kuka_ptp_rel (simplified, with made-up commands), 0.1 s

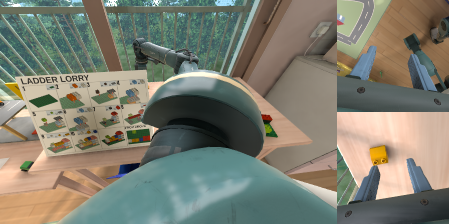R joints 63 76 -54 58 -98 93 -49, 415 -646 65, 3 2 -100, -47 88 1, 46. L joints 123 47 -102 112 115 -93 22, 392 186 221, 0 0 -100, -66 -75 -1, 54. Torso joints 250. Base. Head -71 45. Camera 56 -77 440, 23 -67 -71, -95 -32 0

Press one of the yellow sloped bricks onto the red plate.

R: PTP_REL {A1 1.21, A2 -1.70, A3 -0.33, A4 -3.54, A5 -1.67, A6 0.19, A7 -1.78}
